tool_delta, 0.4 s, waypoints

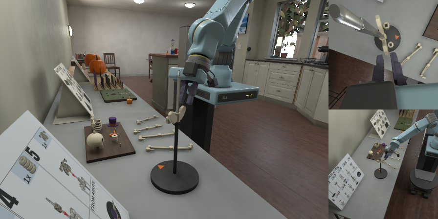R 70 133 501, -26 89 -37, -80 2 60, 15. Camera 363, 1 31 95, 100 -2 0

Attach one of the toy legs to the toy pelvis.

R488534493502470540500
